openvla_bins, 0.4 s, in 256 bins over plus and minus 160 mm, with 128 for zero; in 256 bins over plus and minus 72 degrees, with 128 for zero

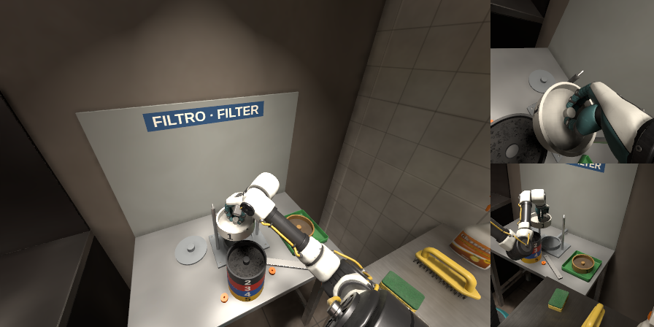R -34 210 694, 0 85 52, -78 -33 54, 16, tips 15 32 124, 24 63 125, 5 62 125, -10 42 56, -22 41 51. Base. Camera 790, 0 -85 -52

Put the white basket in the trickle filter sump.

132 139 187 128 151 141 3 128 128 128 128 128 128 128 128 128 128 128 128 128 128 128 128 128 128
